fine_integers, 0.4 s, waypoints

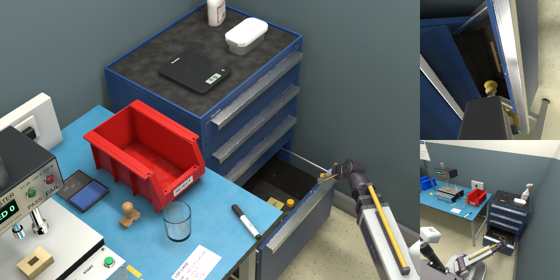R 571 -381 459, 66 -13 -74, -74 6 -67, 40. Camera -80 1001 2086, 48 -54 -69, -77 -64 -4
57072,-38065,45889,-17246,19229,-7934,4000

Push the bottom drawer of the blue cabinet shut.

51306,-39752,43054,-16561,15193,-9659,4000
